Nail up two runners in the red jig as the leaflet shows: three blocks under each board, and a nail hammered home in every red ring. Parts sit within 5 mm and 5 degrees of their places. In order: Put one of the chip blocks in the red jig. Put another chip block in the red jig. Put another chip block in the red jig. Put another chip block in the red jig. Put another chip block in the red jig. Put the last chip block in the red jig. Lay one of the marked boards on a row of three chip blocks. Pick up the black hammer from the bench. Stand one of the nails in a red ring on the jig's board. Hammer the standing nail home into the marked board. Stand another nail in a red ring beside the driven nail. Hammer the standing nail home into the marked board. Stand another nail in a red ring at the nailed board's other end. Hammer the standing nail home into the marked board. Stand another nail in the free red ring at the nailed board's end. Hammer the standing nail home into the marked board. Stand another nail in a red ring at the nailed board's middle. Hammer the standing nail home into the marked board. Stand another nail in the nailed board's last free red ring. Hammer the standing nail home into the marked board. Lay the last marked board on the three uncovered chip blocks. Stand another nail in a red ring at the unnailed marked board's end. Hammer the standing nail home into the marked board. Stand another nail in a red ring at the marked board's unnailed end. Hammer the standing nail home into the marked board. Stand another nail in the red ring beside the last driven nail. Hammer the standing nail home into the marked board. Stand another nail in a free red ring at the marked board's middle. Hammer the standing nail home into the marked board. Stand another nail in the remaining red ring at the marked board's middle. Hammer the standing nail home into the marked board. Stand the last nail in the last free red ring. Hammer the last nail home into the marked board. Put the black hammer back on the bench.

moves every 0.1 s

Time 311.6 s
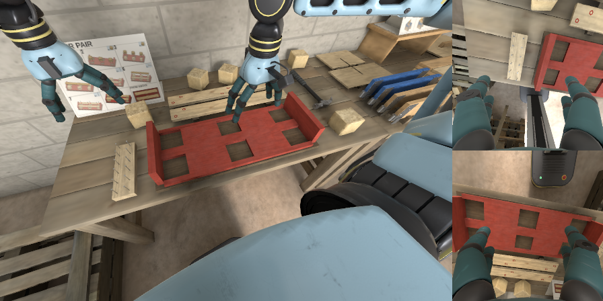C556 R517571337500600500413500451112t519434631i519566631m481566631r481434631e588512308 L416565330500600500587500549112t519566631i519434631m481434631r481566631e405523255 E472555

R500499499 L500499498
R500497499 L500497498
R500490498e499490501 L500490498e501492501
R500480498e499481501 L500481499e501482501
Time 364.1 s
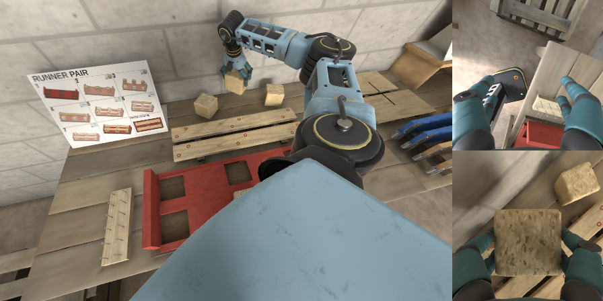C558 R510607416513595529589502454083t519451631i519550631m481550632r481451632e557552346 L386605213500600500445500583103t519559631i519441631m481441631r481559631e413547140 E452557

R444484467496505508500
R443485466496505508500
R443486464496505509500
R445486463496505508500
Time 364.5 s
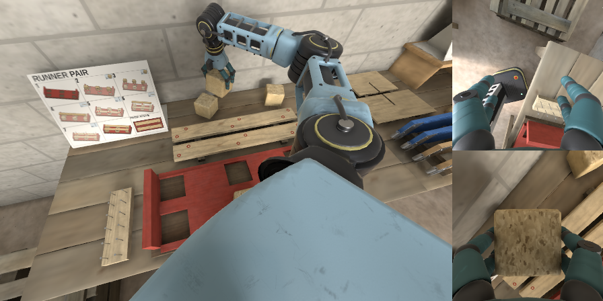C558 R489601403505597524585508448083t519451631i519550631m481550632r481451632e550552348 L387605212500600500445500583103t519559631i519441631m481441631r481559631e413547140 E452557

R447486461495506507500
R449487459495506507500e473498504
R451487456495506506500e473497503
R454487454495506506500e475496502
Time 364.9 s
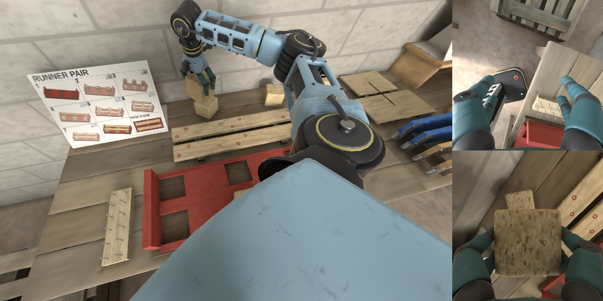C558 R471597389499598518580512441083t519451631i519550631m481550632r481451632e542552349 L387606212500600500445500583103t519559631i519441631m481441631r481559631e413547140 E452557

R456486451494506505500
R458487450494506504500
R460487448494506503500
R463488446494506503500
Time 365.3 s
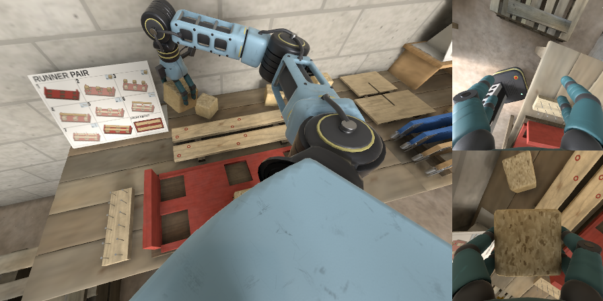C558 R456593372495599512575511435083t519451631i519550631m481550632r481451632e532552349 L387606212500600500445500583103t519559631i519441631m481441631r481559631e413547140 E452557

R466489444494506502500
R470491442494507501500
R474492441494507500500
R477494439494507499500
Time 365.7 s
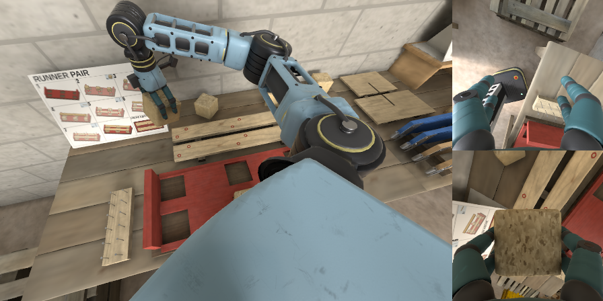C558 R445591352495600506569508428083t519451631i519550631m481550632r481451632e522552348 L387606212500600500445500583103t519559631i519441631m481441631r481559631e413547140 E452557

R481495437494507498500
R484497436495508497500
R489499435495508496500e472495491
R493502435496509495500e472491490
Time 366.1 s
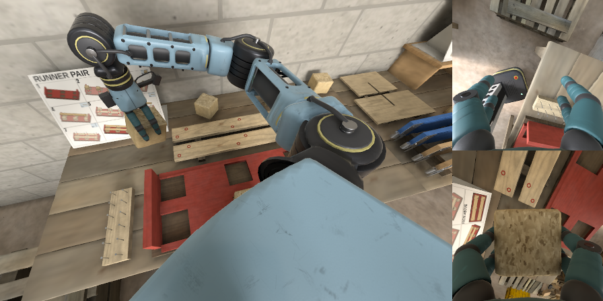C558 R439590332498600501563502422083t519451631i519550631m481550632r481451632e512552345 L387606213500600500445500583103t519559631i519441631m481441631r481559631e413547140 E452557

R499504436497509494500e473493489
R504507436498509493500e475492489
R509510436499510492500e475493488
R514513437501510491500e474495486
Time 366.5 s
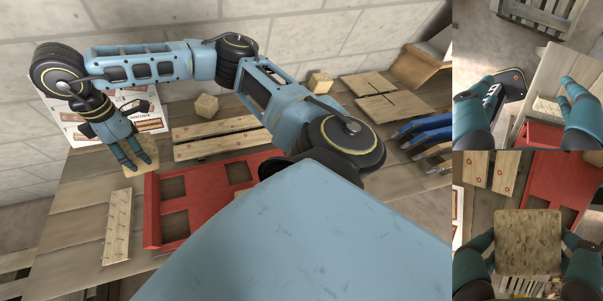C558 R439592307507600498552495415083t519451631i519550631m481550632r481451632e504549341 L387606213500600500445500583103t519559631i519441631m481441631r481559631e414547141 E452557

R519515440502511490500e475494485 Le499501501
R524518443504511490500e476491484
R530520446506512489500
R534523449508512488500
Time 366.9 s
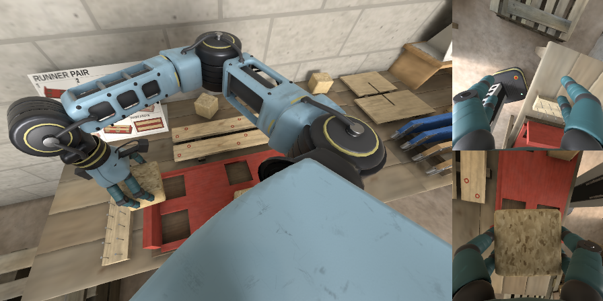C558 R447599286519598502539494408083t519451631i519550631m481550632r481451632e495546335 L387606213500600500445500583103t519559631i519441631m481441631r481559631e414547141 E452557

R535526453508512488500
R532530459508511490500
R523537471505508493500
R513544483503504496500
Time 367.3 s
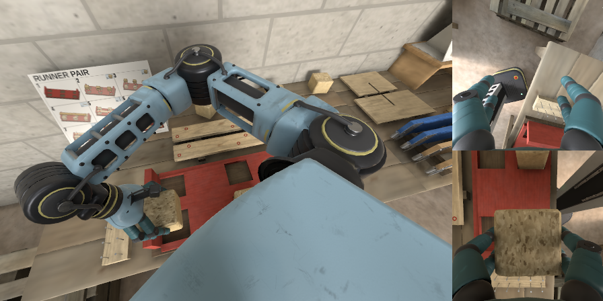C558 R458609272531595508526500403083t519451631i519550631m481550632r481451632e487550328 L387606213500600500445500583103t519559631i519441631m481441631r481559631e413547141 E452557

R504550493
R500549497
R499534499
R500516500
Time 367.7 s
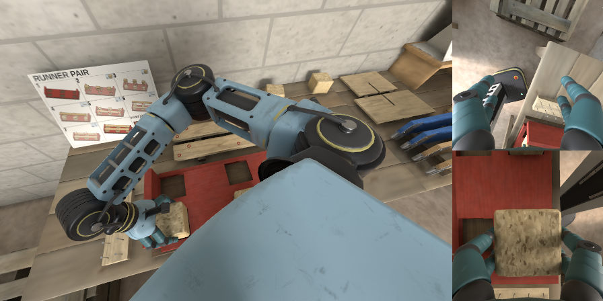C558 R459626270533594509525501403083t519451631i519550631m481550632r481451632e485558325 L387606213500600500445500583103t519559631i519441631m481441631r481559631e413547141 E452557

R501503500
R502499500500500500500
hold
hold
hold
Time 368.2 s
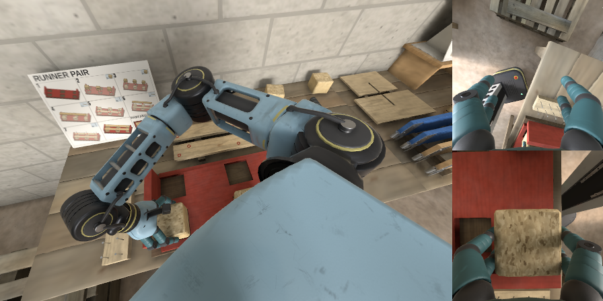C558 R459627270533594509525500403083t519451631i519550631m481550632r481451632e485559325 L387606213500600500445500583103t519559631i519441631m481441631r481559631e413547141 E452557

hold
hold
R502499501
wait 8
R500501500
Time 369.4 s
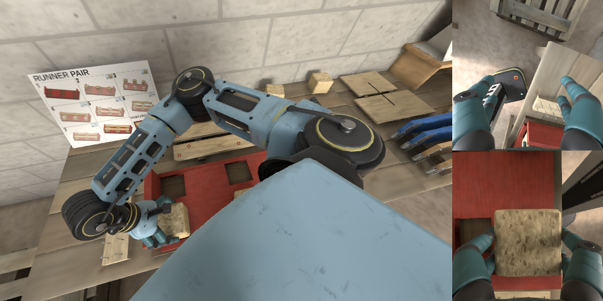C558 R459627270533594509525500403083t519451631i519550631m481550632r481451632e485559325 L387606213500600500445500583103t519559631i519441631m481441631r481559631e413547141 E452557

R499505500
R498509500
R497511500
R498512500
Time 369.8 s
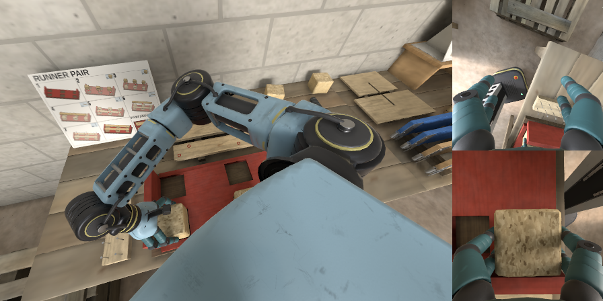C558 R457631270533594509525500403083t519451631i519550631m481550632r481451632e485560324 L387606213500600500445500583103t519559631i519441631m481441631r481559631e413547141 E452557

R500511500
R502507500
hold
R501499500
hold
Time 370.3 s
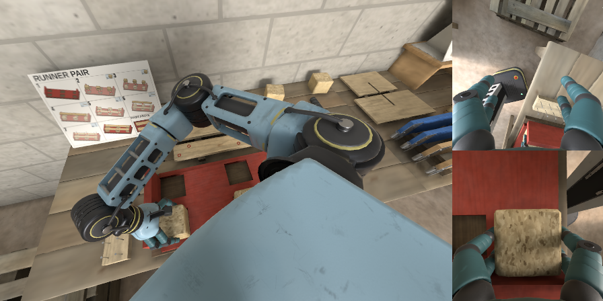C558 R457634270533594509525500403083t519451631i519550631m481550632r481451632e485562324 L387606213500600500445500583103t519559631i519441631m481441631r481559631e413547141 E452557

hold
R501500500
R501503500t500523499i500465497m500466498r500534497
Rt500508501i500488501m500488501r500512501
Rt500499500i500501500m500501500r500499500
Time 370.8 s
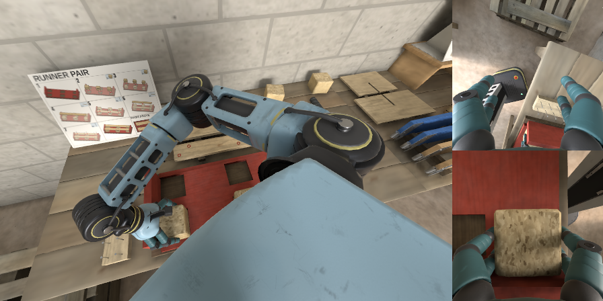C558 R457635270533594509525500403085t519450631i519551631m481551632r481450632e485562324 L387606213500600500445500583103t519559631i519441631m481441631r481559631e413547141 E452557

Rt500497500i500503500m500503500r500497500
Rt500495500i500505500m500505500r500495500
Rt500491500i500508500m500509500r500491500
Rt500493500i500506500m500509499r500491499
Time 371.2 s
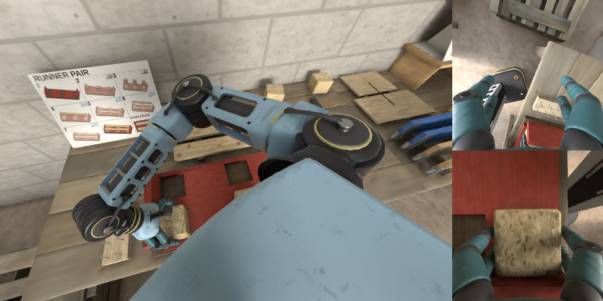C558 R457635270533594509525500403100t519442631i519558631m481559632r481442632e485562324 L387606213500600500445500583103t519559631i519441631m481441631r481559631e413547141 E452557

Rt500497500i500503500m500508499r500492499
R501498500
R501487500
R501474500r500499500
